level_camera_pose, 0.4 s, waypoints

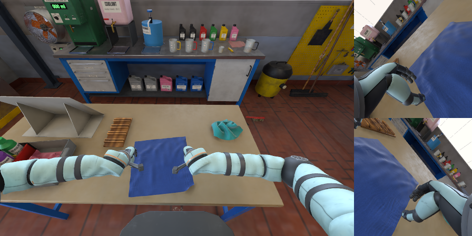R 47 592 295, 0 100 0, -10 0 99, 34, tips 13 17 104, 17 63 105, 4 64 105. L -200 589 290, 0 100 -1, 10 -1 -99, 39, tips 13 -13 104, 18 -65 106, 4 -65 106. Base. Head 0 45. Camera 1504, 0 72 69, 100 0 0
R512648324500600500490500599034t500500500i500500500m500500500 L450647322500600499510499401039t500500500i500500500m500500500 B500500500 E500500

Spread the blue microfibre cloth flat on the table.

R513649317500600500492500600019t500512498i500491499m500494500 Lm500499499 B500499500
